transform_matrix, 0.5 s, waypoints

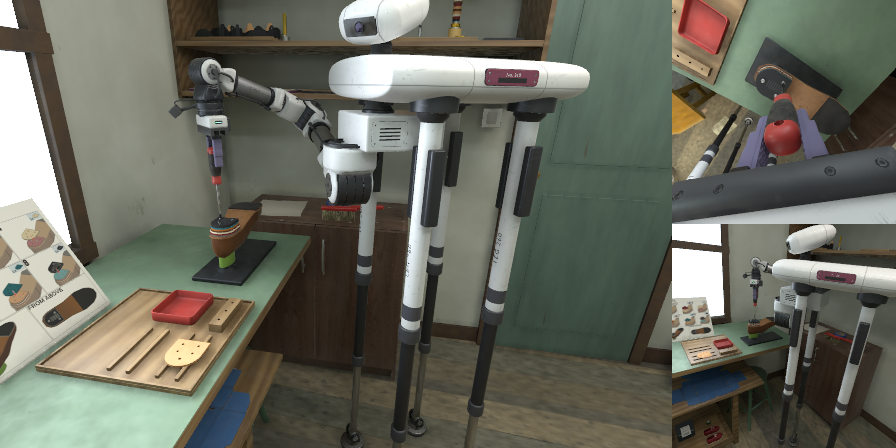R 556 -186 324, -2 -1 -100, 29 -96 0, 31. Base. Camera 567 874 521, -30 -89 -35, -95 31 2
matrix: 0.956 0.291 -0.022 0.556 0.291 -0.957 -0.009 -0.186 -0.023 0.002 -1.000 0.324; gripper: 0.031
base: 0.000 0.000 0.000

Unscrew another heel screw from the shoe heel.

matrix: 0.042 0.999 -0.011 0.560 0.999 -0.042 -0.014 -0.189 -0.014 -0.011 -1.000 0.322; gripper: 0.022
